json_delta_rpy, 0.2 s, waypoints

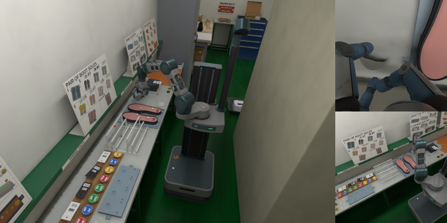R -66 -529 933, -11 -12 -99, 72 -69 0, 99, tips 0 -60 158, -23 0 123, 0 58 158, -53 0 158. Base. Camera 1446 -18 1855, -81 -14 -56, -21 98 5

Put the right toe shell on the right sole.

{"arm": {"position": {"x": -47.6, "y": -16.0, "z": -9.7}, "rotation": {"roll": -2.5, "pitch": 2.4, "yaw": -0.1}, "grip": 0.63, "thumb": {"thumb_x": 0.0, "thumb_y": -0.2, "thumb_z": 0.0}, "index": {"index_x": -1.0, "index_y": 0.0, "index_z": -6.0}, "middle": {"middle_x": 0.0, "middle_y": 1.7, "middle_z": -0.1}, "ring": {"ring_x": -0.2, "ring_y": 0.0, "ring_z": -0.3}}, "base": {"forward": -0.2, "left": 0.0, "turn_left": 0.0}}
